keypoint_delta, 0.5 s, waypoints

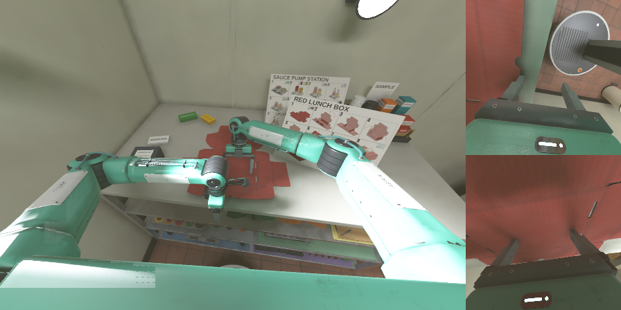R 24 580 437, -2 89 -46, 100 0 -5, 110. L -51 575 256, -1 100 -7, -6 -7 -100, 79. Base. Head 3 47. Camera 598, 0 74 68, 100 0 0

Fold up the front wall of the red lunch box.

R500507496496502501505501503 L502462527501502499501500509 B500500500 E498500
